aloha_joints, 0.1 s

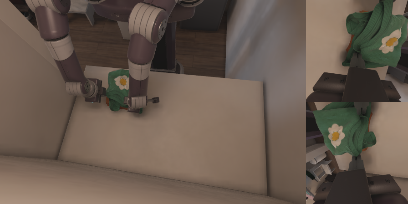R joints -4 48 27 79 0 42 -89, 430 -165 137, -27 -1 -96, 96 5 -27, 3. L joints -19 69 11 75 38 37 -102, 442 -31 74, -22 -31 -92, -97 0 23, 2. Torso joints 841. Base. Camera 715 188 916, -32 -14 -94, -14 99 -9
[-0.327, 1.204, 0.199, 1.314, 0.662, 0.646, -1.788, 0.03, -0.074, 0.836, 0.463, 1.384, 0.004, 0.735, -1.556, 0.03, 0.841, 0.000, 0.000, 0.000]

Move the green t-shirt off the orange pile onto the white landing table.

[-0.333, 1.169, 0.201, 1.347, 0.638, 0.636, -1.759, 0.00, -0.074, 0.836, 0.463, 1.384, 0.004, 0.735, -1.556, 0.05, 0.841, 0.000, 0.000, 0.000]
